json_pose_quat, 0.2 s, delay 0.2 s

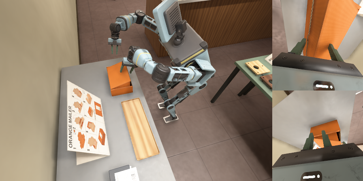R 603 -227 153, 19 37 -91, -97 22 -12, 28. L 551 -8 118, 36 1 -93, 93 -2 36, 76. Base. Camera 706 850 1000, -17 -58 -80, -96 27 1
{"right": {"position": [0.603, -0.227, 0.153], "rotation": [0.197, -0.618, 0.756, 0.084], "gripper": 0.028}, "left": {"position": [0.551, -0.008, 0.118], "rotation": [0.127, 0.703, 0.687, 0.134], "gripper": 0.076}, "base": [0.000, 0.000, 0.000]}

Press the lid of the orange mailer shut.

{"right": {"position": [0.612, -0.231, 0.152], "rotation": [0.090, -0.695, 0.708, 0.087]}, "left": {"position": [0.538, -0.008, 0.091], "rotation": [0.123, 0.703, 0.689, 0.125]}}
